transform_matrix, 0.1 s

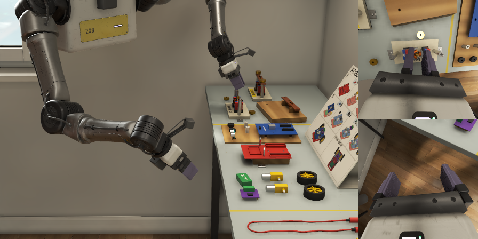R 596 -152 905, 6 67 -74, 99 -15 -5, 94. L 289 510 939, 41 26 -88, 54 -84 0, 21. Base. Camera 1554 -1152 1557, -65 68 -35, 72 69 0
right matrix: 0.145 0.988 0.061 0.596 0.732 -0.149 0.665 -0.152 0.666 -0.052 -0.744 0.905; gripper: 0.094
left matrix: 0.737 0.539 0.407 0.289 0.472 -0.842 0.260 0.510 0.483 0.001 -0.876 0.939; gripper: 0.021
base: 0.000 0.000 0.000

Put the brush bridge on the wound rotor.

right matrix: 0.145 0.988 0.061 0.596 0.732 -0.149 0.665 -0.153 0.665 -0.052 -0.745 0.905
left matrix: 0.674 0.638 0.372 0.300 0.559 -0.770 0.307 0.517 0.483 0.001 -0.876 0.945
